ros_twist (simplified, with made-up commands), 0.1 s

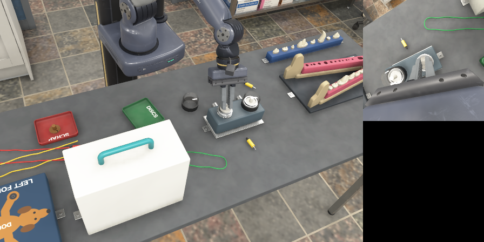R 582 47 963, 44 -15 -88, -30 -95 1, 11. Camera 1081 -496 1756, -50 38 -78, 52 85 8

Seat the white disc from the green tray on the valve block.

twist: {linear: {x: 0.000, y: 0.000, z: 0.000}, angular: {x: 0.00, y: 0.00, z: 0.00}}
gripper: {position: 0.051}
